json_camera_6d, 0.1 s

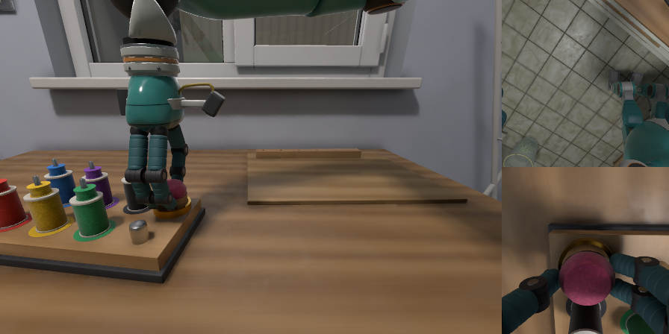R -114 31 310, 0 94 35, -6 35 -94, 36, tips 0 -27 145, 12 27 146, -12 26 146. L -467 -241 -171, 0 94 34, 83 -19 53, 126, tips 0 75 145, 12 -74 147, -12 -74 147. Base. Head -34 20. Camera 195, 0 -94 -34
{"right": {"position": [-0.114, 0.031, 0.310], "rotation": [0.998, 0.025, -0.060, -0.065, 0.346, -0.936], "gripper": 0.036, "thumb": [0.000, -0.027, 0.145], "index": [0.012, 0.027, 0.146], "middle": [-0.012, 0.026, 0.146]}, "left": {"position": [-0.467, -0.241, -0.171], "rotation": [-0.559, -0.281, 0.780, 0.829, -0.190, 0.526], "gripper": 0.126, "thumb": [0.000, 0.075, 0.145], "index": [0.012, -0.074, 0.147], "middle": [-0.012, -0.074, 0.147]}, "base": [0.000, 0.000, 0.000], "head": [-0.593, 0.347]}

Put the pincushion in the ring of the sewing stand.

{"right": {"position": [-0.114, 0.032, 0.311], "rotation": [0.998, 0.025, -0.059, -0.064, 0.346, -0.936], "gripper": 0.022, "thumb": [0.000, -0.017, 0.143], "index": [0.012, 0.019, 0.145], "middle": [-0.012, 0.019, 0.145]}, "left": {"position": [-0.467, -0.241, -0.171], "rotation": [-0.559, -0.281, 0.780, 0.829, -0.190, 0.526], "gripper": 0.126, "thumb": [0.000, 0.075, 0.145], "index": [0.012, -0.074, 0.147], "middle": [-0.012, -0.074, 0.147]}, "base": [0.000, 0.000, 0.000], "head": [-0.591, 0.347]}
